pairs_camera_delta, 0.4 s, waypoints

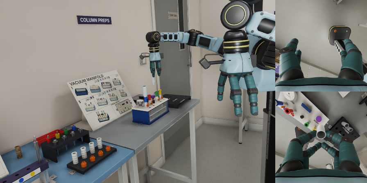R 112 -106 1291, 10 97 24, -9 -23 97, 16, tips 19 -16 130, 19 16 131, -19 6 128, -19 -5 128. L 261 30 566, 10 97 23, 5 -24 97, 112, tips 19 66 131, 19 -66 131, -19 -66 131, -19 66 131. Base. Camera 451, -9 -97 -23

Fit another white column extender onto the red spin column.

R: position x=-31 y=+38 z=-111 rotation rx=-0.5 ry=+1.5 rz=+0.3 grip=-15 thumb thumb_x=+0 thumb_y=+11 thumb_z=-4 index index_x=+0 index_y=-19 index_z=-9 middle middle_x=+0 middle_y=-12 middle_z=-6 ring ring_x=+0 ring_y=+12 ring_z=-7 | L: position x=+0 y=+1 z=-1 rotation rx=+0.1 ry=+0.0 rz=+0.0 | base forward=+0 left=+0 turn_left=+0.0
